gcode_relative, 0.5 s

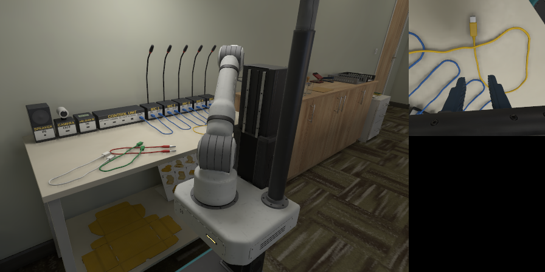R -424 -462 942, 15 -15 -98, 68 74 -1, 34. Base. Camera 544 503 1301, -60 -70 -38, -77 64 3

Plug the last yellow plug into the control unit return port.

G91 G1 X13.7 Y-11.4 Z-14.7 A0.3 B0.4 C0.0 S18.8
